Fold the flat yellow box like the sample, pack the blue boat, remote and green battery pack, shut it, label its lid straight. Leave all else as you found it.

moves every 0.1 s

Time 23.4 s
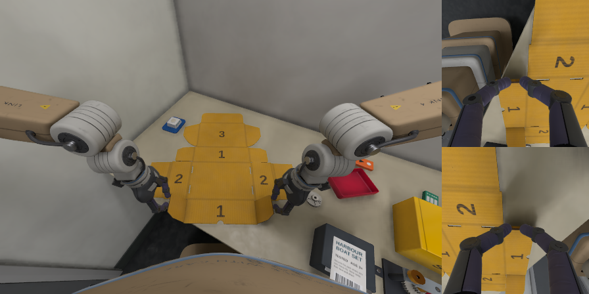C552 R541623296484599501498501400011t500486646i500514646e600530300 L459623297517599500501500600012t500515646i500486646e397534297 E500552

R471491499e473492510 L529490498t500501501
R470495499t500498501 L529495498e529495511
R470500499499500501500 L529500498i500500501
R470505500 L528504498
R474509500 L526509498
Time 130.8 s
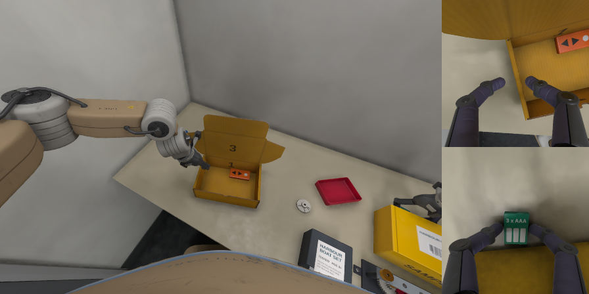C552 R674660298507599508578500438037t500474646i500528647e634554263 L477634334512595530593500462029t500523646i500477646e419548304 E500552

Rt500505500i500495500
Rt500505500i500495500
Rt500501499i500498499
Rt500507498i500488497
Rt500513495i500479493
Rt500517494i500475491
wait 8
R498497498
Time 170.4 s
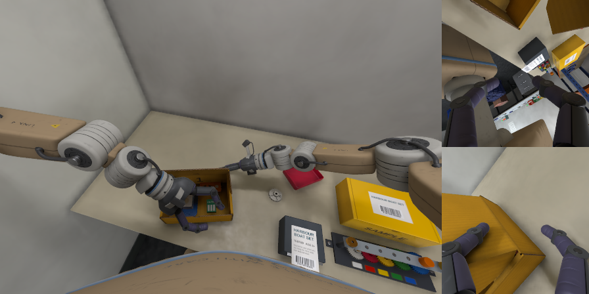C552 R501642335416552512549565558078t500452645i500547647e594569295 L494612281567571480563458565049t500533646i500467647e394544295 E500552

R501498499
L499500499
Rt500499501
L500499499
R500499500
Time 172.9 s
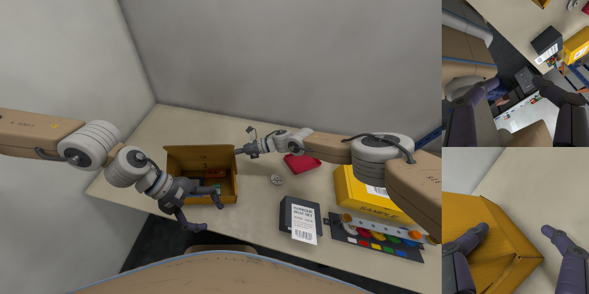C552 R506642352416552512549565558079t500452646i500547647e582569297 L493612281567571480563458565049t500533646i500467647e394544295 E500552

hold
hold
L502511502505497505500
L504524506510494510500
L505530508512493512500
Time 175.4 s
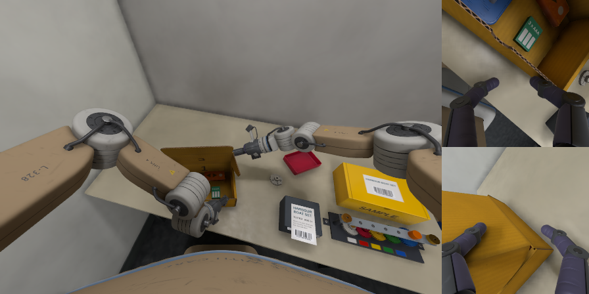C552 R506636346416554509550567555083t500448646i500547647e590563299 L497651297524590535565458563045t500529645i500467647e442559301 E500552

R500520487505502501500t500506500
R498518486505500500500 Lt500508502
R497518485505500499500t500507501 Lt500509502
Lt500510502
Rt500507502 Lt500512502
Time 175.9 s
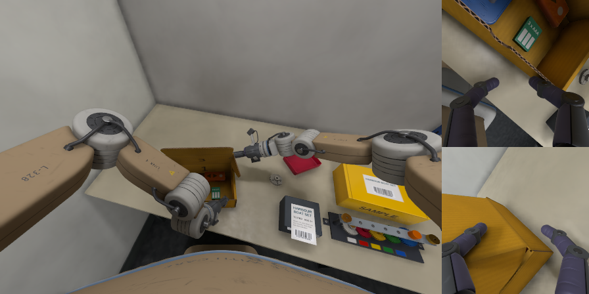C552 R505638345415552512550569552082t500449645i500547647e590566297 L497651296525590535566458563044t500528645i500467647e442559301 E500552

Rt500508502 Lt500513502
Lt500514502
R498513487507498498500t500508501 Lt500515502
R498507495506497497500t500508501 L497499502t500515502
R499501504505495496500 L497499498t500516502
R499493512505495496500t500507501 L498499494t500515502
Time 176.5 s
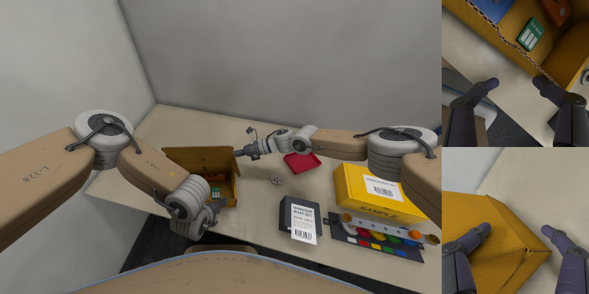C552 R506638347416554507549568554075t500456647i500547647e588565298 L497651295524590536565458563053t500537647i500467647e443559301 E500552

R501485519503497496500t500505500i500495500 L497498492
R510482522499502497500t500508499i500489499 L483499491t500504500
R519484523495507498500t500504499i500489500 L468500493500499500500t500492499
R527486523492512498500t500505500i500490500 L460500498t500489499
R530486523490514499500t500504500i500495500 L462500507e452496504
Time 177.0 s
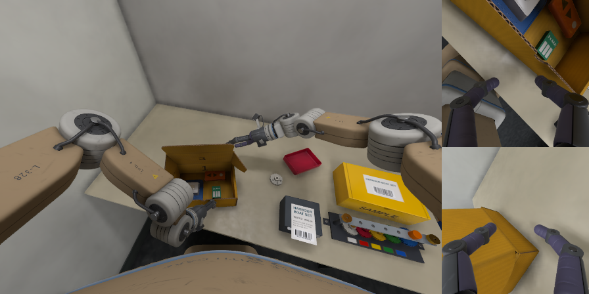C552 R514631359420559511557570544055t500464646i500535647e586560301 L484651293524590536564458564052t500536646i500467647e435560301 E500552

R532486523489515499500i500495499 L479500525e456494502
R530488521489515499500t500514497i500481496 L494499535
R521488511489515499500t500501500i500499500 L488494517
R509490498489516499500t500497500 L470490490500500499500
R503491490488516498500t500493501 L456484485498497497500e441496487
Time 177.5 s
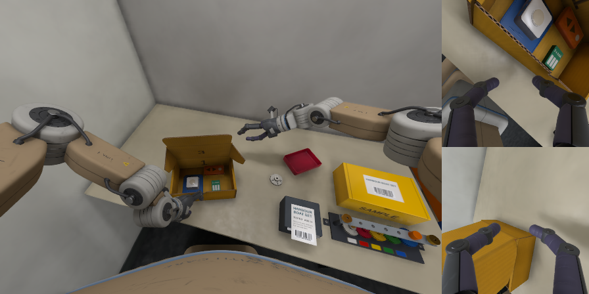C552 R525626365425563520565575512046t500468646i500530646e592555300 L473649299524590535564458564050t500534646i500467647e417556301 E500552

R502491489488516498500 L451479495496493495500e425489480
R502491490488516499500 L451476506494491493500
R503491491488516499500 L452475511494491492500
R504491491488516499500 L454475512494491492500
R504491491487516499500 L453474512494491492500e443479449
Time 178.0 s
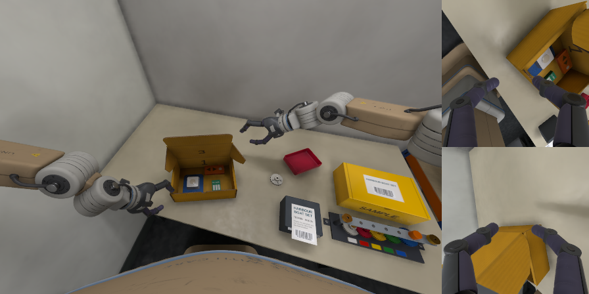C552 R527622361433570526566572477049t500466646i500532646e602552297 L450637303530590531548458577050t500534646i500467647e382547286 E500552

R503492490487516499500 L453474513494490493500e452481449
R503491491487516499500 L454474516494490493500
R504491491488516499500 L465475527494491493500
R505492492488516499500 L476475538495492494500
R505492492488516499500 L489477546495493495500
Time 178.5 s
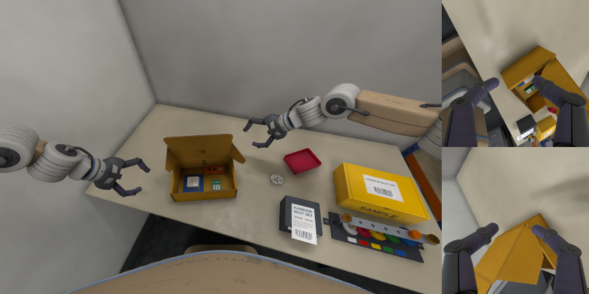C552 R529619358442577528555562444049t500466646i500532646e605550297 L432625317537589527530461587050t500534646i500467647e366538267 E500552

R504492492488516499500 L498478549496494496500
R504491491488516499500 L502480550496494496500
R504491491488516499500 L502480550497494496500e520489528
R504491491487516499500 L501480549497494496500
R503492491487516499500 L501481546498495497500
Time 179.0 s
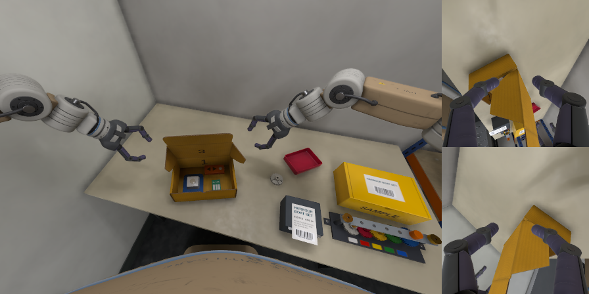C552 R531614353452584526536546419049t500466646i500532646e604546297 L431614342541588525518465592050t500534646i500467647e374532279 E500552

R503491492488516499500 L502486529499497498500
R504492492489515499500 L502494511
R503494493492509499500
R501496496
R500498499499501500500
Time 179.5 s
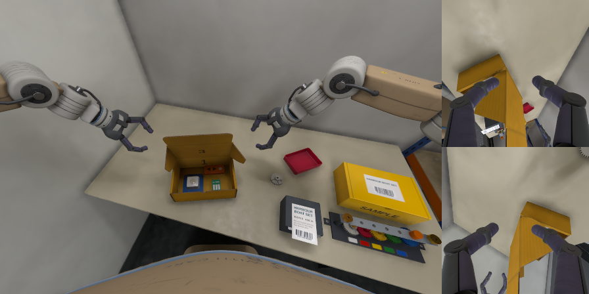C552 R532612351457588522522534409049t500466646i500532646e602543299 L432612348542587525516465592050t500534646i500467647e378531283 E500552

hold
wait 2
R501499498
L500498498
L501498497
L501498498
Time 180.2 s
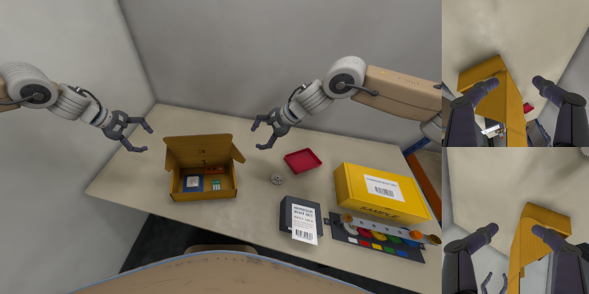C552 R532612351457588522522534408049t500466646i500532646e602543299 L432612347542587525516465592050t500534646i500467647e378531283 E500552

hold
hold
hold
R492501491505495501500 L511501486505502500500
R483503484510490502500 L522504473511505499500
R479504479512488503500 L527503469513506498500
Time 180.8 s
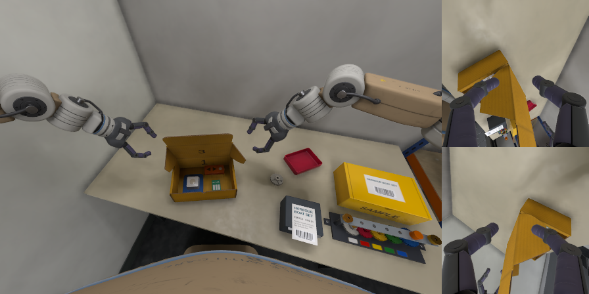C552 R528613347454585526529542414049t500466646i500532646e604545297 L437613341543584532520457588050t500534646i500467647e375533279 E500552

R478503480512488503500 L527502473512505498500
R478502486508492502500 L525501484507503499500
R479500492504496501500 L523501494
R482499496 L522499500
R487499497 L520499500
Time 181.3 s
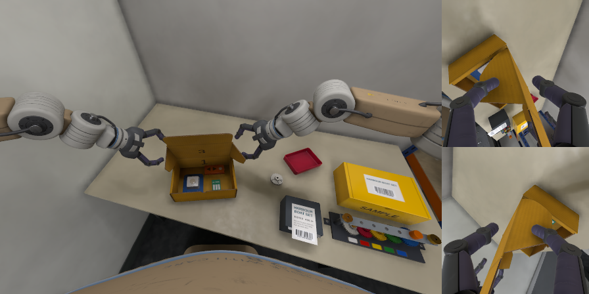C552 R517614343449581529536551422049t500466646i500532646e602549298 L449614337545581537522449583050t500534646i500467647e375536280 E500552

R491499497 L513498499
R491499497
R490498498
R490498498
R490498498 L503499499
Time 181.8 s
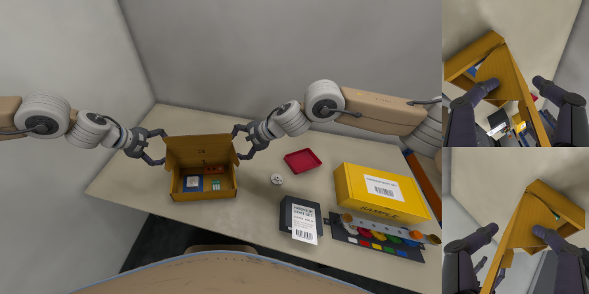C552 R512614342449581529536551422050t500466646i500534646e598549300 L451614337545581537522450583050t500534646i500467647e377536282 E500552

R492499498 L507499499
R493499499 L509499499e506498507
R493499499 L509499500e507496508
R495498499 L506498500i500499500e505498505
R498499498
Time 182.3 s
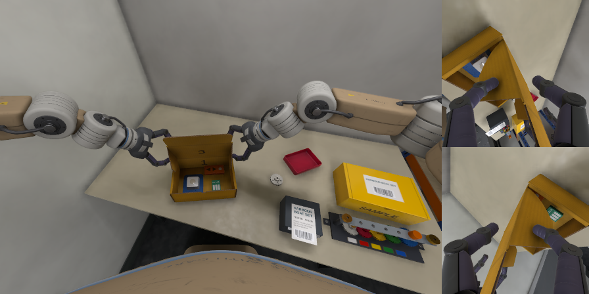C552 R509615342449581529536551422051t500466646i500534646e595550301 L454615337545581537523450583051t500534646i500466647e379536284 E500552

hold
Ri500498500
Ri500497501 Li500501500
R500499498501499501500 L502500497501502500500
R499502494504494501500 L503502493505507500500
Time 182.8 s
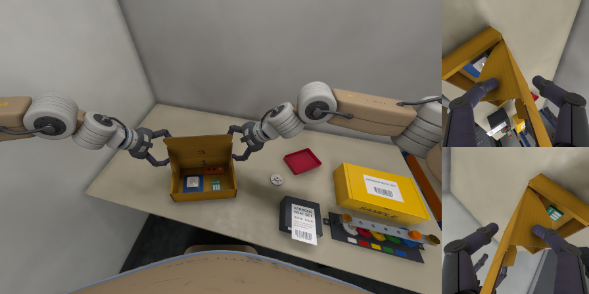C552 R509615341448581529537552423051t500466646i500534647e595550301 L455615337546581537524449582051t500534646i500466647e379536284 E500552

R499506489508488500500 L504505489509511501500i500501500
R499508487511485500500 L504508487511514502500
R499509486511484500500 L504509486510515501500
R500509486511486502500i500499499 L503509486511515499500i500501500
R501510485511486504500 L503510485512514497500
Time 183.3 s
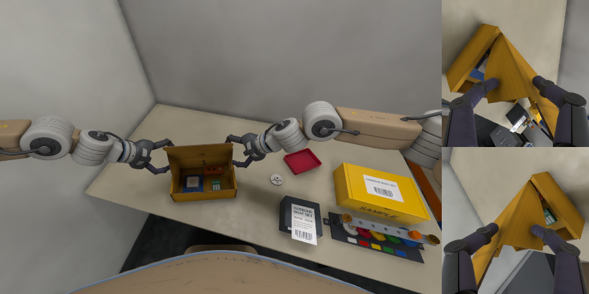C552 R508620335440575529553564445049t500466646i500532647e600555297 L456620330555574538544435563051t500534646i500467647e375541279 E500552

R502512484512487506500 L502512484513513497500
R502512484512487506500 L501512484513512497500t500499500
R502513485512487504500 L501513485513513498500
R502513487512487502500 L502513487512513500500i500502500
R500513489511486498500i500499500 L502513489511514504500
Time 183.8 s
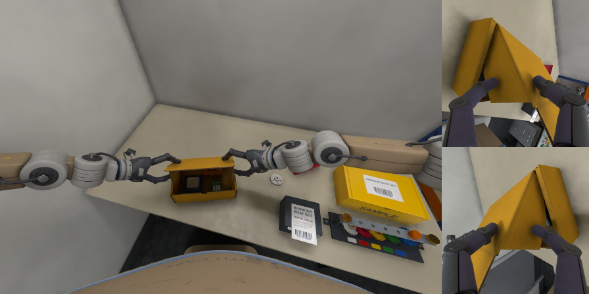C552 R509626328429565528559576473050t500466646i500533646e608563290 L457626324565565540553424536052t500534646i500466647e371549272 E500552

R500511491510487496500 L503511491509513506500t500498499
R500506494506492497500 L502506494505509504500
L502502497
R500499498500499500500t500501501 Li500503500
hold
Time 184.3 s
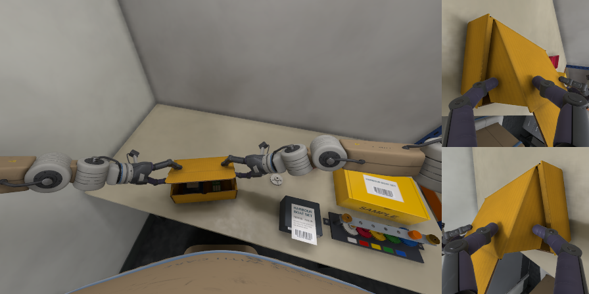C552 R509629327429565525564575485051t500466646i500534647e608564290 L457629322566565537560424526051t500534646i500466647e371551273 E500552

R500499499i500497500 Lt500499500
R501498500t500501500 L501498499500501501500i500504499
R507495502 L500497500499505507500
R512492505t500494500i500504500 L499496501499508511500
R514491508502499500500t500485499i500515499 L500496502500507509500
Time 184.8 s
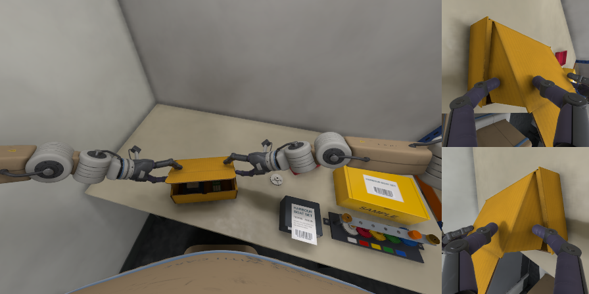C552 R511627328429565525564575485055t500463647i500535647e610562290 L457628323562572532569431522048t500534646i500469646e372548275 E500552

R511494510504496500500i500515500 Li500499500
R505498514508491501500 Lt500499501
R499502517511487501500t500497500i500504500
R495505519513486501500 L500499499
R495505519513486501500
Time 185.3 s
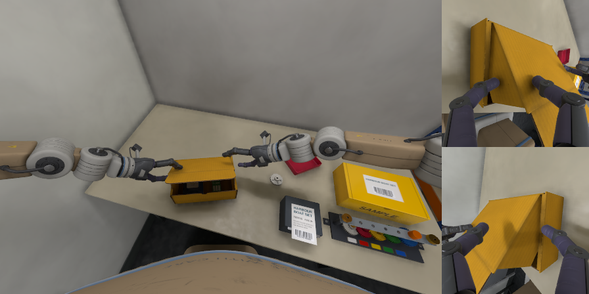C552 R512628337423561522563577509080t500451646i500548647e608562291 L457628323562572531570432521049t500534647i500468646e373547276 E500552

R495505518513485501500
R495505519513485501500
R494505519513485501500
R494505519513486501500 Lt500499499
R495505519513486501500
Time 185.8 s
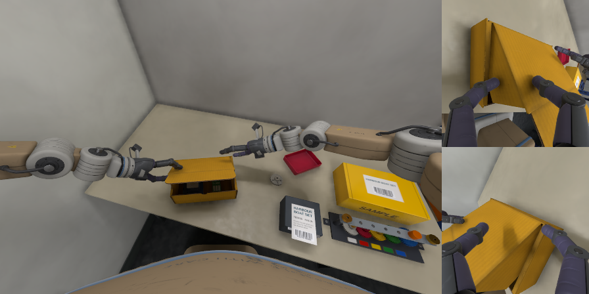C552 R509631347417555514555572542080t500451646i500548647e598563296 L457628323562572531570432521049t500534646i500468646e373547276 E500552

R494506517513486501500
R490511507511488500500
R486515497508491500500
R490516492504496500500
R497513492
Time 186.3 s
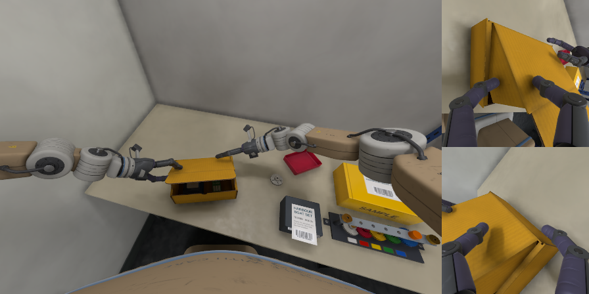C552 R504638348415553508546565560080t500451646i500548647e585567298 L457628323562572531570432521049t500534646i500468646e373547276 E500552

R501511494e494505499 Lt500498500
R501510495
R501505497
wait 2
Rt500502500
R501501497 Lt500499500
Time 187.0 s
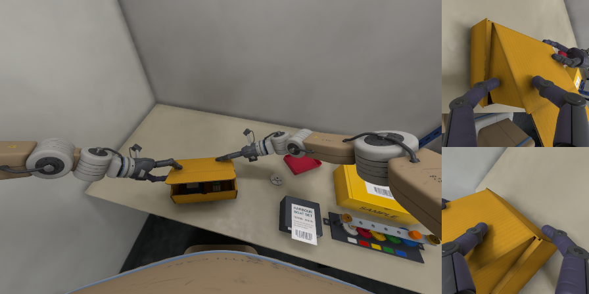C552 R504641347415552508546566560081t500450646i500548647e584568298 L457628323562572531570432521048t500533646i500468646e373547276 E500552

R501502497 L497497498e501495502
Rt500503501 L481491497e490489489
R500502497 L466484494499500500500t500501500
R500502497 L468482485493499499500
Rt500505500 L483485477488498498500
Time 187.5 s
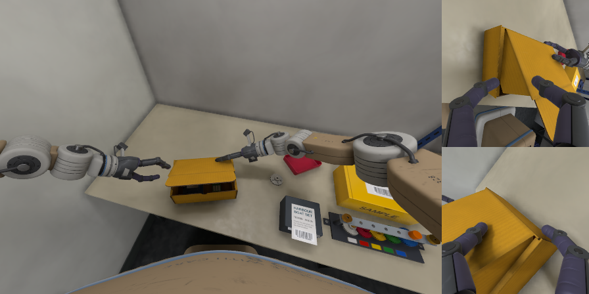C552 R504642347415552508546566559082t500450646i500548647e584569298 L447624320562573529569432523048t500533646i500468646e367542268 E500552

L496487472484498498500
Rt500505500 L502488471482498498500
R501501498501500499500 L504488469481498498500
Rt500505500 L504488468481498498500
L504488468481498498500
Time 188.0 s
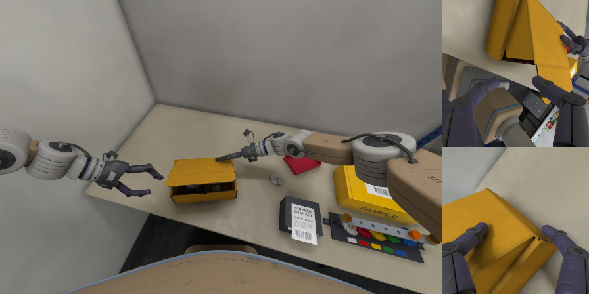C552 R504642347415552508546566560081t500450646i500548647e583569298 L446618305564576509565440546049t500533646i500468646e365538264 E500552

Rt500505500 L504488468481498498500
Rt500505500 L505488469481498498500
L507489470482498497500
Rt500505500 L516491476485499498500
L527493483488499498500e510497522
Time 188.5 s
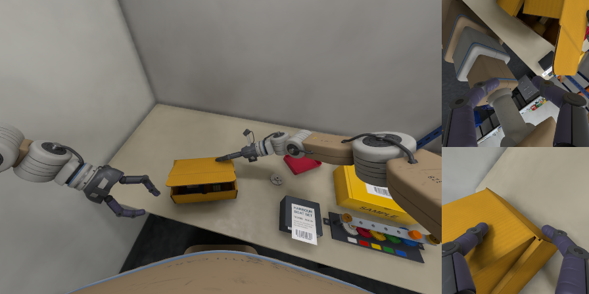C552 R504642348415552508546566560080t500451646i500548647e584569298 L450613290567573489561454565049t500533646i500468646e365537264 E500552

Rt500505500 L541495492493500499500
L551497500
L555498504
L556498506
L555498506
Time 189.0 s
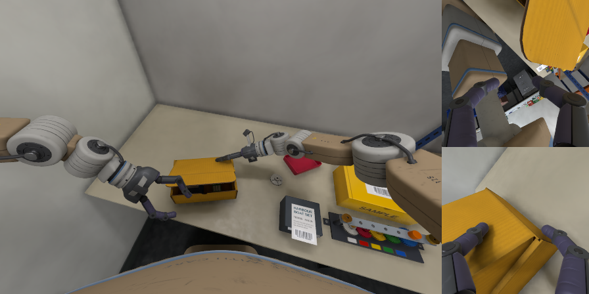C552 R503642347415552508546566560080t500451646i500548647e583569298 L474612289568572483561458568049t500533646i500468646e379539284 E500552

L554499505e544504536
Rt500506501 L554499505
L551498505
L534498503
hold
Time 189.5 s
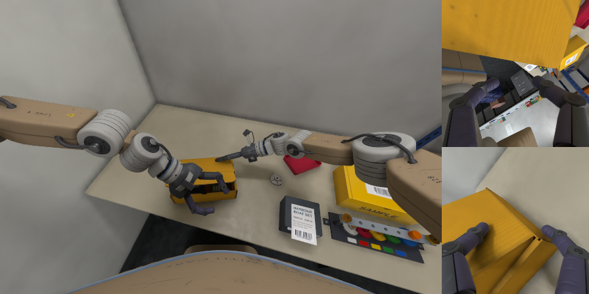C552 R503642347415552508546566560080t500451646i500548647e583569297 L498612292568572483561458568049t500533646i500468646e399541298 E500552

hold
hold
Rt500505500
hold
L499500500
hold
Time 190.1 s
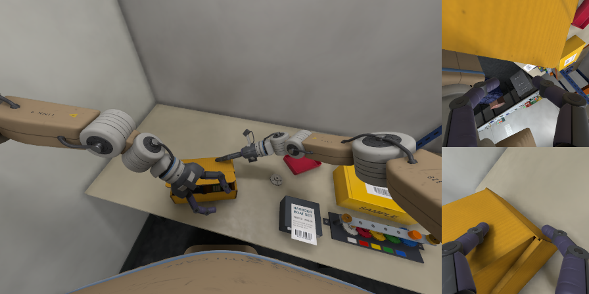C552 R503642347415552508546566560080t500452647i500548647e583569297 L499612292568571484560458568049t500533646i500468646e399541298 E500552

Rt500505499
hold
hold
L501502505500499500500
Rt500504500 L501507509
R502501498500499499500 L501514505
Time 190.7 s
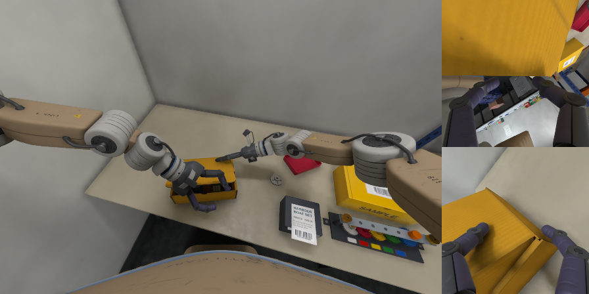C552 R503642347415552508546566560080t500452646i500548647e583569297 L499615295568571484560458568049t500533646i500468646e400542298 E500552

R501500498500498499500 L501520497501499501500
L501526491504497504500
R501499498 L501530491507495508500
R501499499499500501500t500501501 L501530496509493510500e522508507
R501498499497501502500t500499501i500499500 L501528503509493511500e524508507
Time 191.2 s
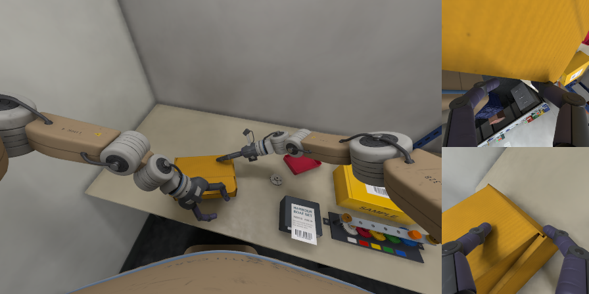C552 R504642348415552507545566560079t500455646i500551646e582569298 L499628292561579496560457568046t500531646i500468646e405548300 E500552

R501498498495501502500t500497500 L500526510509493511500e525506507
R500499497494501502500t500497500i500495500 L499524516509492511500t500505501
R500500496493501502500i500491501 L499521522509492510500t500507501
R500501494493502502500i500487501 L500518526508493510500t500510502
Rt500499500i500484501 L500515527506494508500t500512502
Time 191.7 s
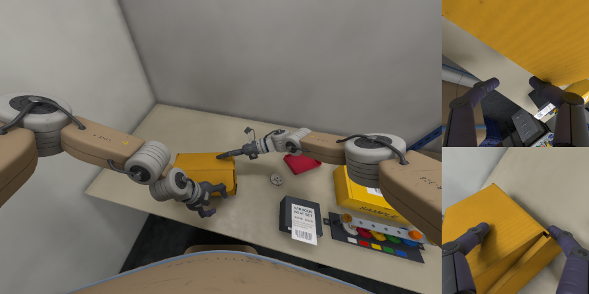C552 R504641349413550505544571555087t500451646i500555646e579570297 L498640300546588514560457568046t500530646i500468646e417551302 E500552

R499499493i500484501 L499512526505495506500t500511501
Rt500511500i500480501 L498508525504496505500
Rt500527497i500464496 L498505521503497504500t500507500
Rt500538492i500449487 L500496501500499500500
Rt500525495i500465491 L502487480497502496500
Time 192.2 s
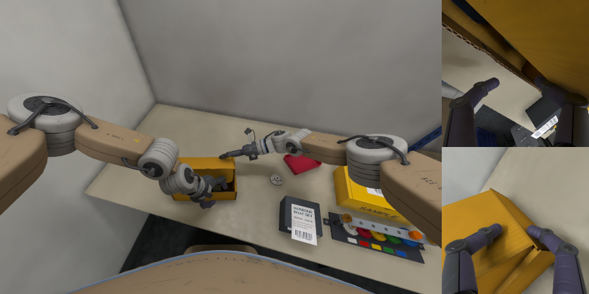C552 R504641348413549505544572553022t500479642i500517642e580570297 L497642307542589519560458568053t500538646i500468646e421552303 E500552

Rt500522494i500473490 L502478469494504493500t500502501
Rt500487505i500520506 L502472468492506491500t500500501
Rt500471506i500543508 L502465470491506490500t500499500e476485498
Rt500466505i500557506 L502460473492506490500t500498500e478480498
Ri500534500 L501459485497502497500e494472502
